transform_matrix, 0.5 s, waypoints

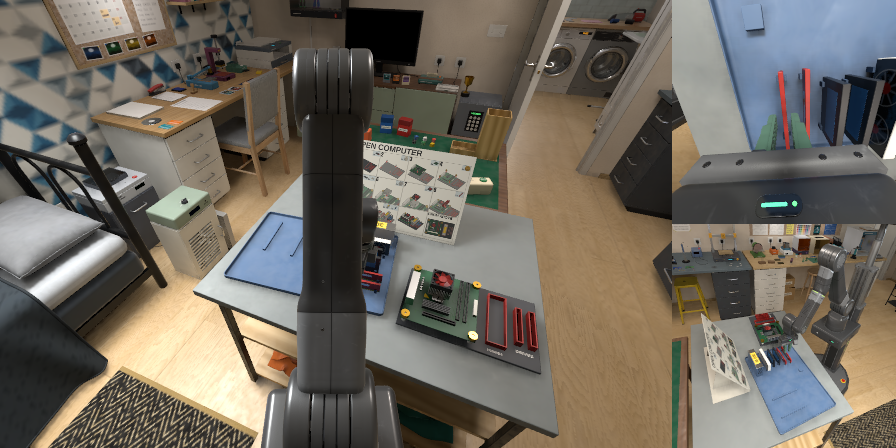R 481 -82 64, 0 0 -100, 95 -31 0, 19. Base. Camera -84 -3 744, 76 -2 -65, -3 -100 0
matrix: 0.313 0.950 0.003 0.481 0.950 -0.313 0.003 -0.082 0.004 0.002 -1.000 0.064; gripper: 0.019
base: 0.000 0.000 0.000

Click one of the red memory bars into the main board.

matrix: 0.307 0.952 -0.005 0.481 0.952 -0.307 -0.002 -0.083 -0.003 -0.004 -1.000 0.041
